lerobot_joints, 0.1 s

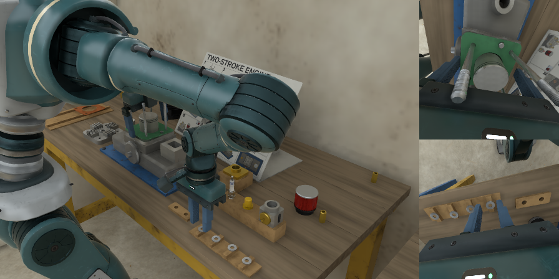R joints 73 78 -124 134 48 -59 -111, 225 -298 42, 0 1 -100, -2 100 1, 31. L joints 82 29 -107 120 -114 77 6, 348 71 119, 11 0 -99, 99 1 11, 110. Torso joints 435. Base. Camera -236 -821 619, 61 65 -46, 73 -68 0
{"right_j1.pos": 73.2, "right_j2.pos": 77.7, "right_j3.pos": -124.4, "right_j4.pos": 133.9, "right_j5.pos": 47.7, "right_j6.pos": -58.8, "right_j7.pos": -111.4, "right_grip.pos": 28, "left_j1.pos": 81.6, "left_j2.pos": 28.7, "left_j3.pos": -106.7, "left_j4.pos": 119.8, "left_j5.pos": -113.7, "left_j6.pos": 76.7, "left_j7.pos": 6.2, "left_grip.pos": 100, "t1.pos": 435.4, "forward.pos": 0.0, "left.pos": 0.0, "turn_left.pos": 0.0}

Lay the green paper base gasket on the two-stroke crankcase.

{"right_j1.pos": 73.2, "right_j2.pos": 77.7, "right_j3.pos": -124.4, "right_j4.pos": 133.9, "right_j5.pos": 47.7, "right_j6.pos": -58.8, "right_j7.pos": -111.4, "right_grip.pos": 28, "left_j1.pos": 81.6, "left_j2.pos": 28.8, "left_j3.pos": -106.8, "left_j4.pos": 120.5, "left_j5.pos": -114.2, "left_j6.pos": 76.8, "left_j7.pos": 6.8, "left_grip.pos": 100, "t1.pos": 435.5, "forward.pos": 0.0, "left.pos": 0.0, "turn_left.pos": 0.0}
